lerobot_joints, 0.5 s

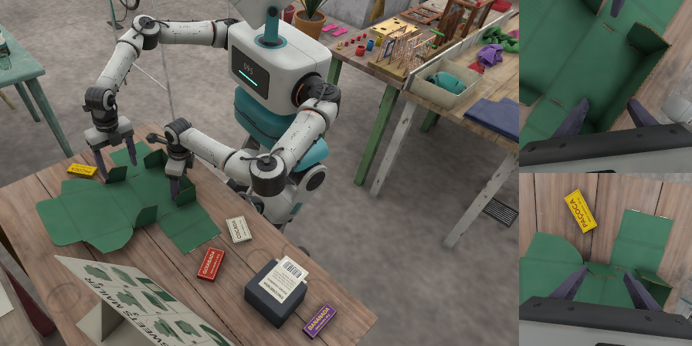R joints 102 12 -115 61 -68 75 -54, 578 -89 870, 1 4 -100, -99 -13 -2, 88. L joints 82 26 -91 101 -97 79 -147, 437 41 820, 3 -14 -99, -67 -74 9, 82. Torso joints 310. Base. Camera 735 824 1722, -44 -55 -71, -81 58 6
{"right_j1.pos": 101.9, "right_j2.pos": 12.2, "right_j3.pos": -114.9, "right_j4.pos": 61.3, "right_j5.pos": -67.6, "right_j6.pos": 74.9, "right_j7.pos": -53.8, "right_grip.pos": 69, "left_j1.pos": 82.1, "left_j2.pos": 26.3, "left_j3.pos": -91.2, "left_j4.pos": 100.9, "left_j5.pos": -97.1, "left_j6.pos": 78.6, "left_j7.pos": -147.2, "left_grip.pos": 64, "t1.pos": 309.9, "forward.pos": 0.0, "left.pos": 0.0, "turn_left.pos": 0.0}

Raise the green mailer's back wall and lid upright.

{"right_j1.pos": 106.4, "right_j2.pos": 18.2, "right_j3.pos": -114.9, "right_j4.pos": 76.2, "right_j5.pos": -68.1, "right_j6.pos": 74.1, "right_j7.pos": -46.1, "right_grip.pos": 69, "left_j1.pos": 81.0, "left_j2.pos": 26.8, "left_j3.pos": -91.2, "left_j4.pos": 99.8, "left_j5.pos": -96.8, "left_j6.pos": 77.4, "left_j7.pos": -148.4, "left_grip.pos": 64, "t1.pos": 309.2, "forward.pos": 0.0, "left.pos": 0.1, "turn_left.pos": 0.0}
